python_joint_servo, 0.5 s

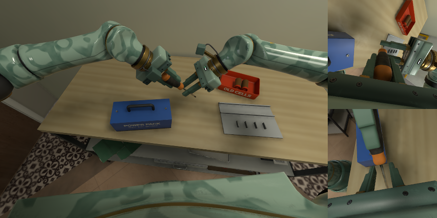R joints 84 53 -85 109 -89 62 -63, 461 -116 152, 0 67 -75, 100 2 2, 30. L joints 89 25 -85 102 -100 58 55, 460 -68 199, 0 -70 -71, -1 -71 70, 28. Torso joints 319. Base. Camera 143 -6 521, 54 -5 -84, -9 -100 0
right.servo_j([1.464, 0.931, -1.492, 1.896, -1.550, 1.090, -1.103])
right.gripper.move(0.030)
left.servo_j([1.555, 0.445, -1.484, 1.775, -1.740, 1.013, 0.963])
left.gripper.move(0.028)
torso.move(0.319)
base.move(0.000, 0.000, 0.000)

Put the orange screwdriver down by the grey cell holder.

right.servo_j([1.465, 0.935, -1.491, 1.901, -1.556, 1.086, -1.100])
right.gripper.move(0.000)
left.servo_j([1.554, 0.446, -1.483, 1.775, -1.740, 1.012, 0.963])
left.gripper.move(0.000)
